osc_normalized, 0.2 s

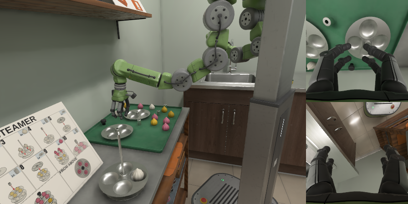R 410 -342 212, 0 0 -100, 0 100 0, 126, tips 18 -74 147, 18 74 147, -18 74 147, -18 -74 147. L 464 478 95, 9 5 -99, -41 91 1, 28, tips 18 22 147, 18 -22 147, -18 -23 147, -18 22 146. Base. Camera -345 974 490, 70 -63 -33, -69 -73 -5

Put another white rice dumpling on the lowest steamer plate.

[0.000, 0.000, 0.000, 0.000, 0.000, 0.000, -1.00, 0.000, 0.000, 0.000, 0.000, 0.000, 0.000, 0.000, 0.000, 0.000, 0.000, 0.000, 0.000, 0.312, -0.142, -0.019, -0.002, -0.001, -0.110, 0.55, 0.000, 0.000, 0.000, 0.000, 0.000, 0.000, 0.000, 0.000, 0.000, 0.000, 0.000, 0.000, 0.000, 0.000, 0.000]
